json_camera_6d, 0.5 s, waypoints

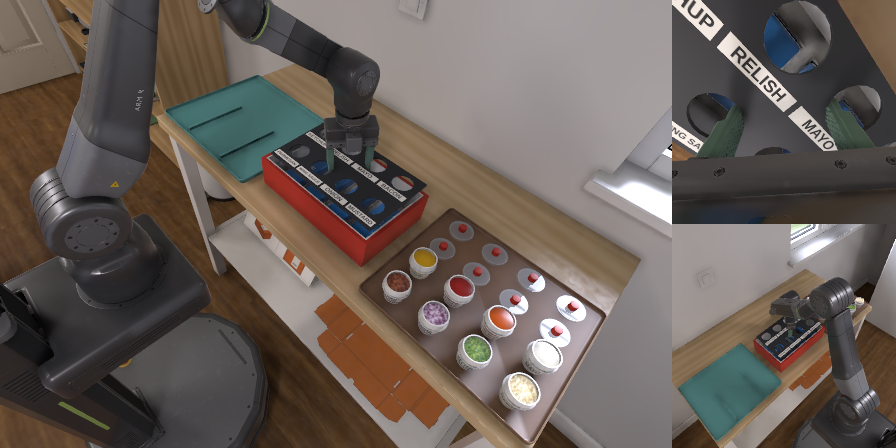R 31 -136 861, -1 62 78, 99 -9 9, 75. Base. Camera 689, 7 -64 -77
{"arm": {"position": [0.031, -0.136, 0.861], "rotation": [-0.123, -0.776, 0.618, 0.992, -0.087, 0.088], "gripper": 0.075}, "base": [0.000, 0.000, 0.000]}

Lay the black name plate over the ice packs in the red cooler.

{"arm": {"position": [0.028, -0.127, 0.872], "rotation": [-0.123, -0.776, 0.618, 0.992, -0.087, 0.089], "gripper": 0.066}, "base": [0.000, 0.000, 0.000]}
